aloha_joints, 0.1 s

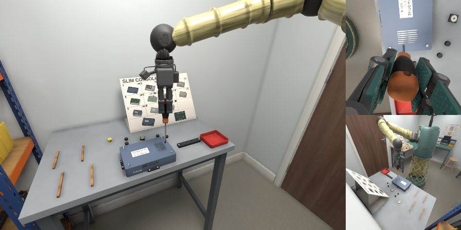R joints 126 52 49 109 107 74 3, 702 -303 234, -1 -1 -100, 69 -72 0, 31. Torso joints 666. Base. Camera 329 110 472, 57 -70 -44, -77 -63 1
[2.195, 0.908, 0.860, 1.904, 1.868, 1.287, 0.056, 0.28, 0.666, 0.000, 0.000, 0.000]

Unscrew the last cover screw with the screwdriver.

[2.233, 0.898, 0.816, 1.937, 1.885, 1.259, 0.500, 0.19, 0.666, 0.000, 0.000, 0.000]
